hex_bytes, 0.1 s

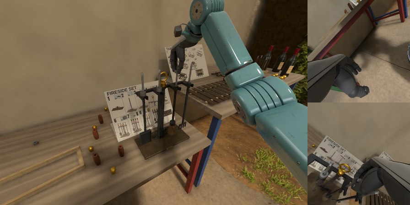R 98 153 528, 1 100 1, -33 -1 94, 14, tips 15 31 124, 22 60 125, 5 61 125. L -389 717 -259, 0 100 0, 27 0 -96, 49, tips 15 -15 124, 21 -79 126, 4 -79 125. Base. Head -15 31. Camera 1199, 0 51 86, 100 0 0

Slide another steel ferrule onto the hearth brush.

8007FE8A8800800800FF18008008008008008008008008008008008008008008007C3800800800800800800800800800800800800800800
